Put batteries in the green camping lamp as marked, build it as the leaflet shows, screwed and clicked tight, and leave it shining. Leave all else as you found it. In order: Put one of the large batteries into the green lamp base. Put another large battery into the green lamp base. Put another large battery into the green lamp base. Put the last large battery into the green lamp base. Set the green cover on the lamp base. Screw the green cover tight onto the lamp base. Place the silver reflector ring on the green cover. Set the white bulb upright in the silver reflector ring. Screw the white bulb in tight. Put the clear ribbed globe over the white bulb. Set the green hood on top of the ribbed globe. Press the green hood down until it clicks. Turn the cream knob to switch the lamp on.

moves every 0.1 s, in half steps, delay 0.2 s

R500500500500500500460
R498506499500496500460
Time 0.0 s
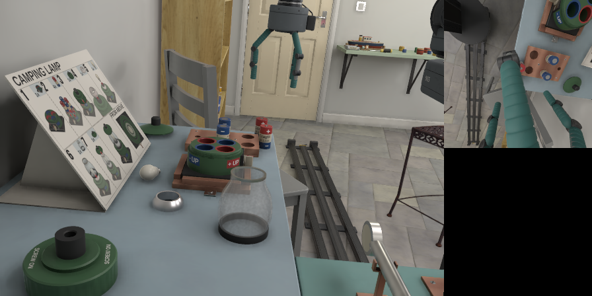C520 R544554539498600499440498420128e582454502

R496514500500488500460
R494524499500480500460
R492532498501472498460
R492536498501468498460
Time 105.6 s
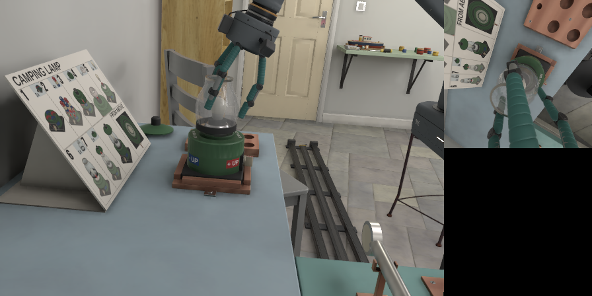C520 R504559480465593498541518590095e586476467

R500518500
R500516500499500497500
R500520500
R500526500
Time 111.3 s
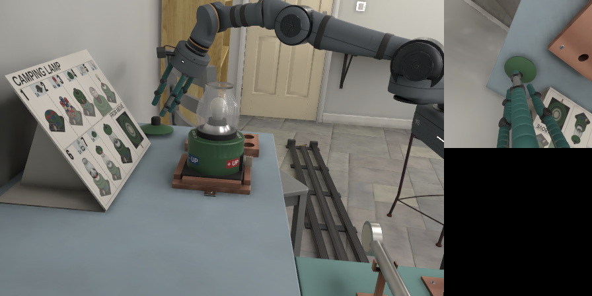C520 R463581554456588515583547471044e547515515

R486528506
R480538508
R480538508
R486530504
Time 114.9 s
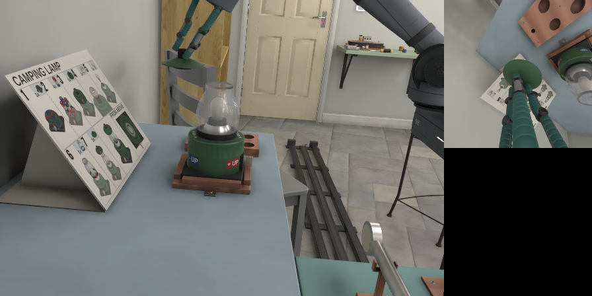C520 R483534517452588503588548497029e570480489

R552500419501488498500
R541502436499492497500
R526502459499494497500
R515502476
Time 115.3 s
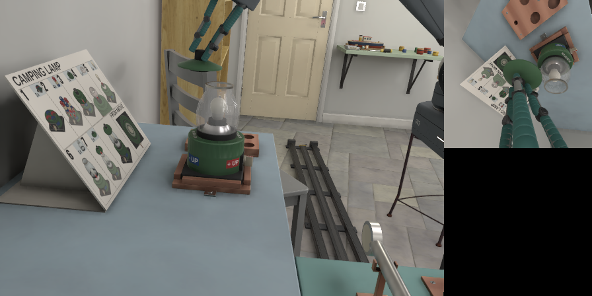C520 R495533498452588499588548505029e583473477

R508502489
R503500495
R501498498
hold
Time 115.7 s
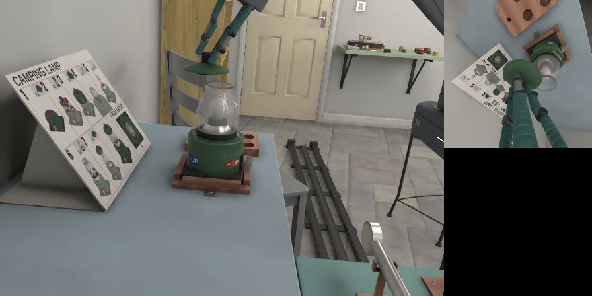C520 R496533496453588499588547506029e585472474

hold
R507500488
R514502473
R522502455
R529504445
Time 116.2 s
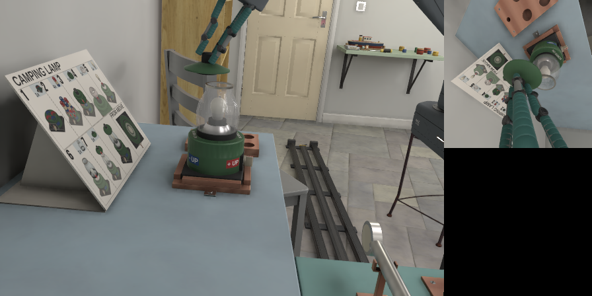C520 R498533493453588498588547506029e587471473

R528504447
R522504459
R513502475
R507502486
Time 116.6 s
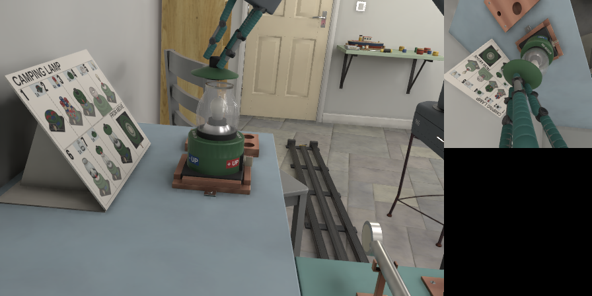C520 R503534482452588499588548506029e594469466

R503500490
R501502494
R502508496
R500514500
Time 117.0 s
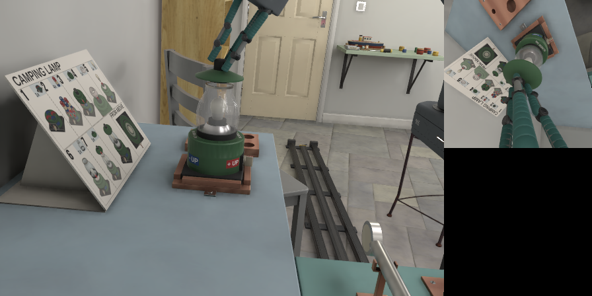C520 R504534480453588499588547506029e595469465

R499514502
R500512500
R500508500
hold
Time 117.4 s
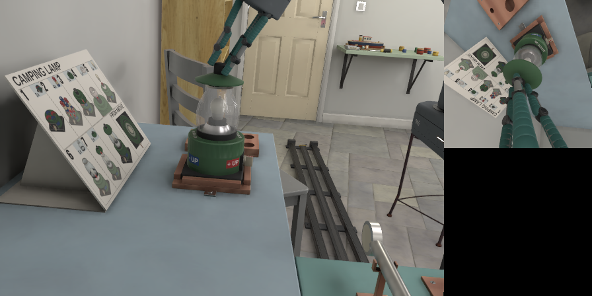C520 R504536480453588499588547506029e595469465

hold
hold
R500500500500498500513
hold
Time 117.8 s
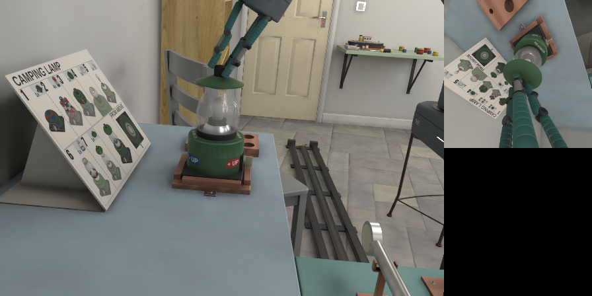C520 R504537480453588499588547506029e595469465

hold
hold
hold
hold
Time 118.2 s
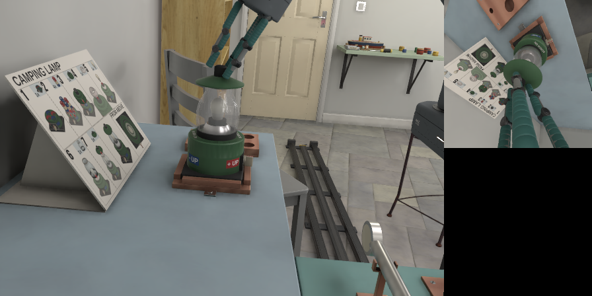C520 R504537480453588498588547507042e595469465

R498502499500500496500
R497502501501500489500
R497502501501500476500
R496502500502500462500
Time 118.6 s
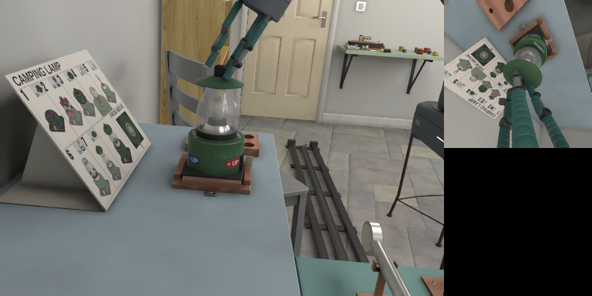C520 R504537480455589498589545507042e593470465

R495506502501500455500
R495506504501500455500
R498502504499500463500e400542535
R500502500500502475500
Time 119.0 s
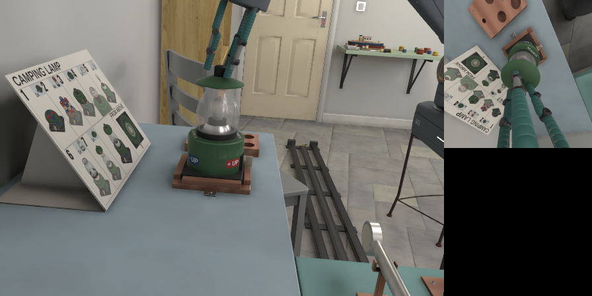C520 R503538480486599500599514507042e571475471

R501502498499500486500
R501500498499500493500
R500500500500500496500
hold
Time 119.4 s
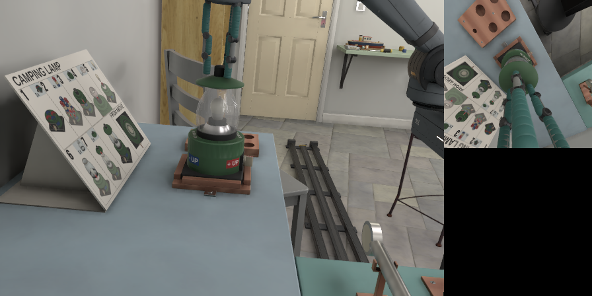C520 R503538480499600500600501507042e560480475

hold
hold
R500502500
R501504498500500500473
R503504499
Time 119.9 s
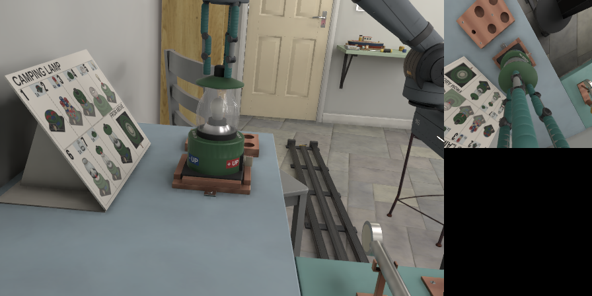C520 R503538480500600500600500507042e560481475

hold
hold
R500502500
hold
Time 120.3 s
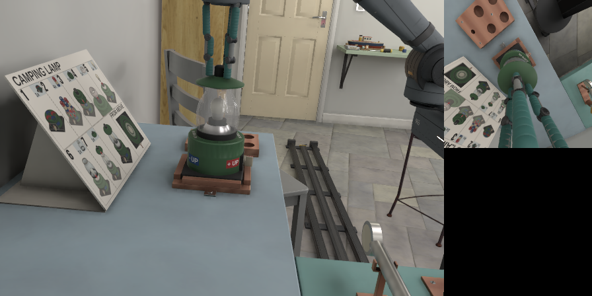C520 R504539480500600500600500507028e560481475

hold
hold
hold
hold
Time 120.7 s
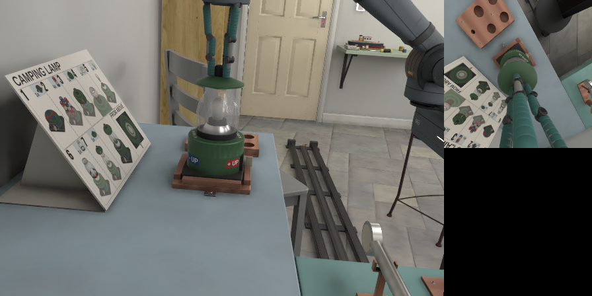C520 R504539480500600500600500507026e560481475

R500504500
R500506500
R500512500
R500520500499500497500
R500526500
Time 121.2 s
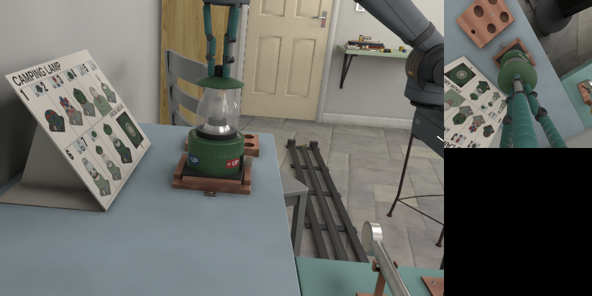C520 R504539480499600500600501507026e560480475

R499530502
R500532500
hold
hold
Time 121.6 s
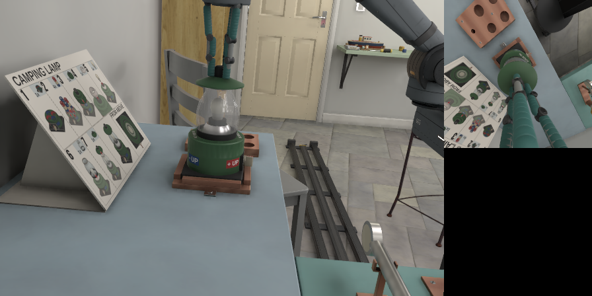C520 R504539480499600500600501507026e561481475

R500522500
R500512500
R500504500
R502496501498500499500
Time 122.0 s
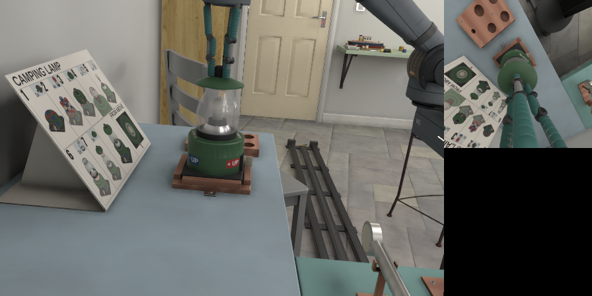C520 R504539480500600500600500507026e560481475

R502496501500500500500
hold
hold
R502494501500500500514
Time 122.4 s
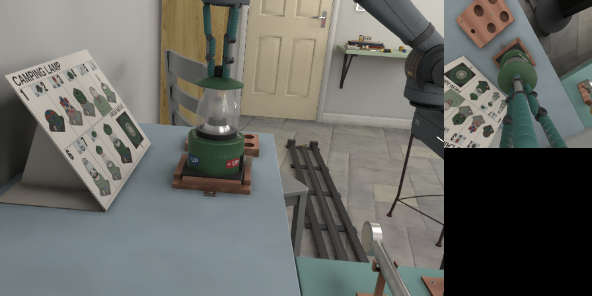C520 R504539480500600500600500507026e560480475

hold
R502496501
hold
R498500499
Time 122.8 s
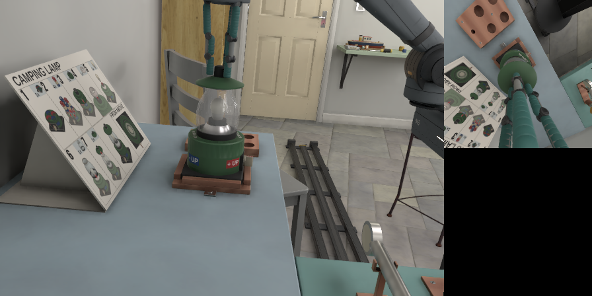C520 R504538480500600500600500507040e560480475

R498486499
R502470501
R510460498
R521460495499502502494
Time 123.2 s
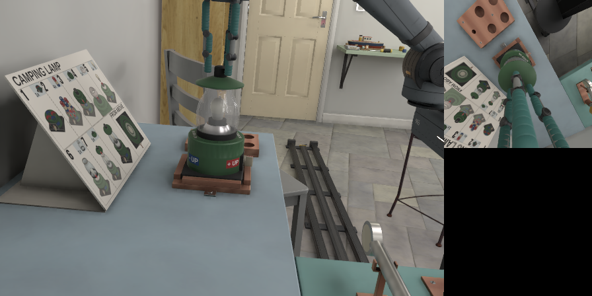C520 R504535480500600500600500507040e560479476

R543472491499502506500
R568484486500502509500e602440466
R582488482501504512500
R578494485502504510500
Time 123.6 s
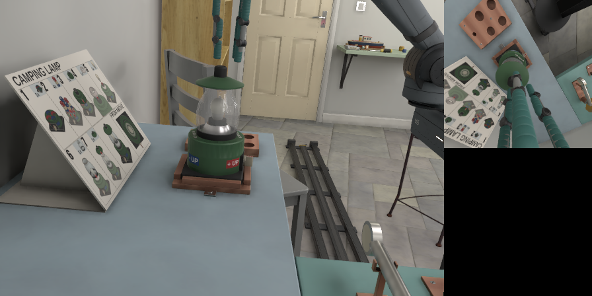C520 R513529478495600499600505506040e573471473

R562516490501504507500
R543540491501504507500
R528566494502504510500
R518586496501504512500
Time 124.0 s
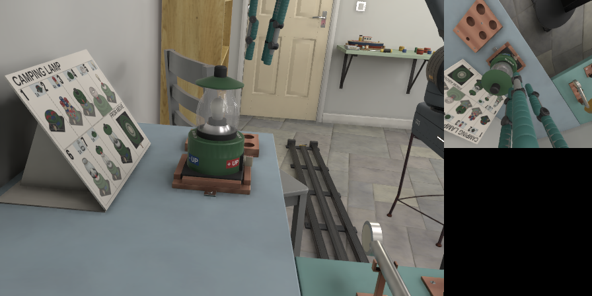C520 R527534476486599500599514502034e594463465

R513598498500504513500
R507600499501504514500
R505600498501504514500
R505600498500502513500
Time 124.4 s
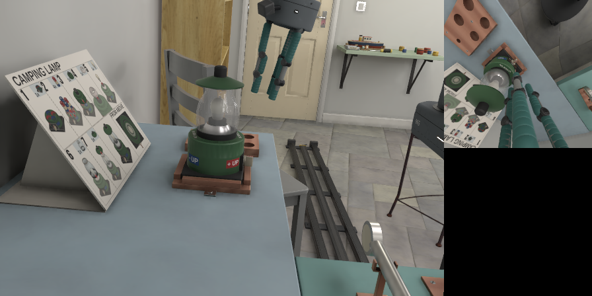C520 R530555475476597500597524499034e601463462

R504598500500502513500
R504596500501504514500
R503580499501504512500
R503562499501502507500
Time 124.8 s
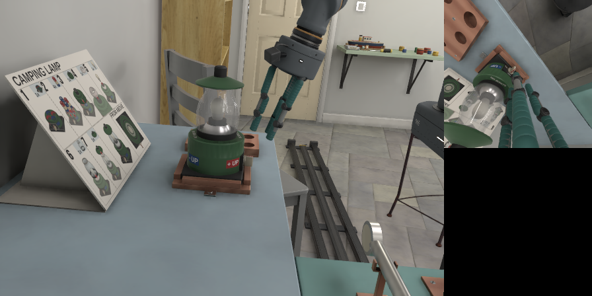C520 R531574475467594501594533496034e599467463

R502540501502500505500
R502524501
R501512498501500503500
R498506499
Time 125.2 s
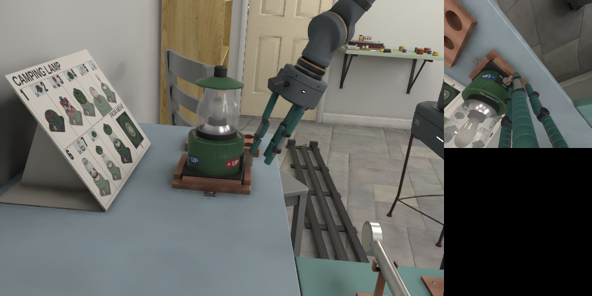C520 R531584475463593502593537496034e596471463

hold
hold
hold
R497512501
R494524503
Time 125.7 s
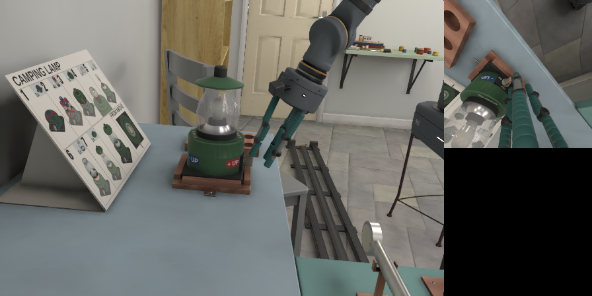C520 R531584475462593502592538496034e596472463

R494522506
R497512510
R500504513
R501500516
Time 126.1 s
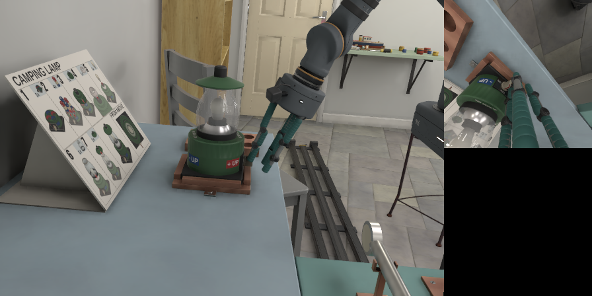C520 R530588476462593502593538496034e594475465

R501498516
R500498521
R500498525
R500498530
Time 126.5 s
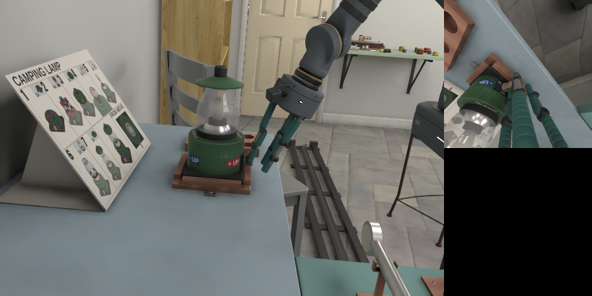C520 R530588477463593500593537497034e595475466

R498500529
hold
hold
hold
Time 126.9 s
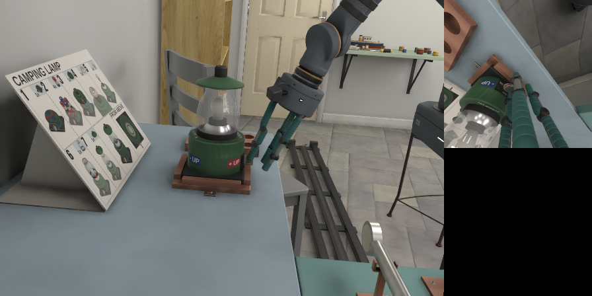C520 R530588480462592501592538496034e595476467

R506492506
R513476505501502498520e519480494
R525458500e537472490
R536450496
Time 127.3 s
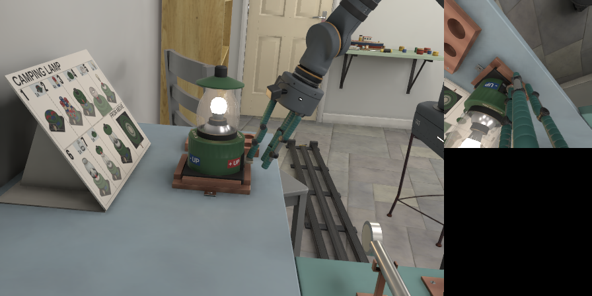C520 R531586481462592502592538496034e597474467

R533456497
R522470501
R511486501
hold
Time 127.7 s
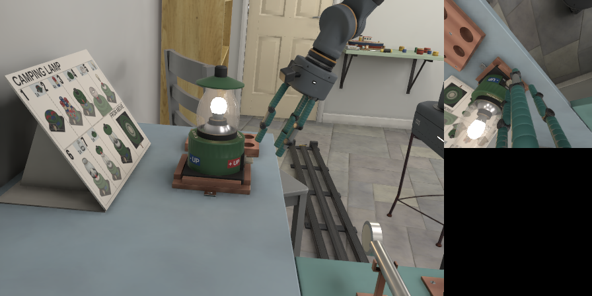C520 R538577480462592502592538495054e606467464

hold
hold
hold
hold
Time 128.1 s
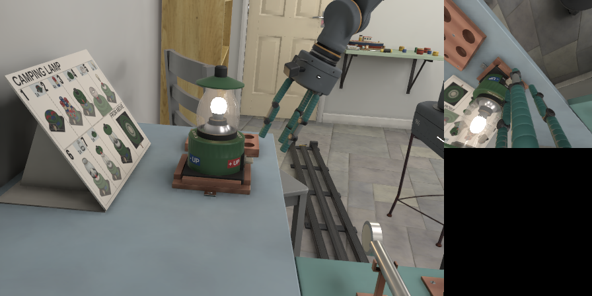C520 R539576480462593502593538495054e606467464

hold
hold
hold
hold
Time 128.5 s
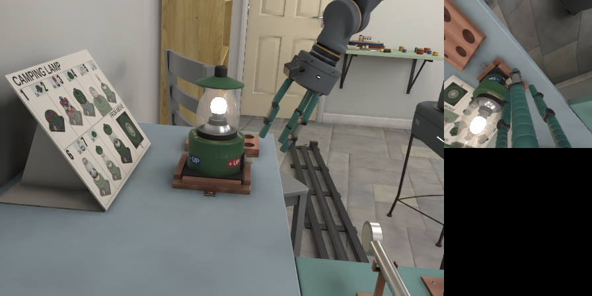C520 R538576480463593502593538495054e606467464

hold
hold
hold
hold
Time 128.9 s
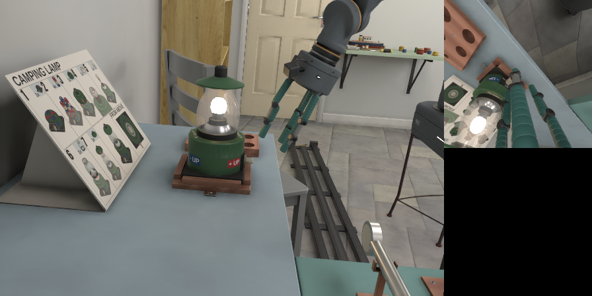C520 R538576480463593502593538495054e606467464

done
